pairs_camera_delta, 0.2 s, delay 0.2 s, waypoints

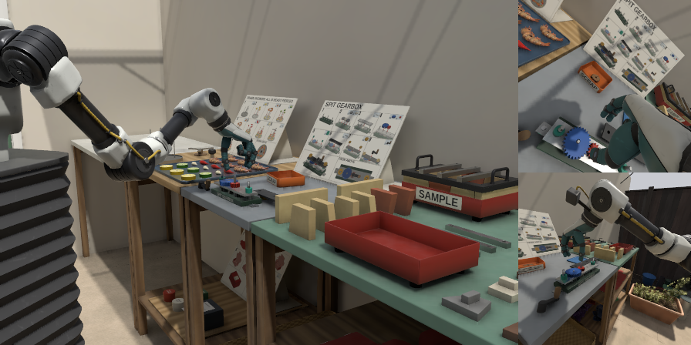R -66 -24 1545, 2 98 21, 86 -12 49, 55, tips 15 12 125, 24 82 125, 7 82 125, -10 41 62, -22 40 56. Base. Camera 386, -1 -98 -20

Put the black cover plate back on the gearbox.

position x=+76 y=+24 z=-65 rotation rx=+0.1 ry=+0.0 rz=+0.1 grip=+1 thumb thumb_x=+0 thumb_y=-1 thumb_z=+0 index index_x=+0 index_y=+0 index_z=+0 middle middle_x=+0 middle_y=+0 middle_z=+0 ring ring_x=+0 ring_y=+0 ring_z=+3 little little_x=+0 little_y=+0 little_z=+2 | base forward=+0 left=+0 turn_left=+0.0
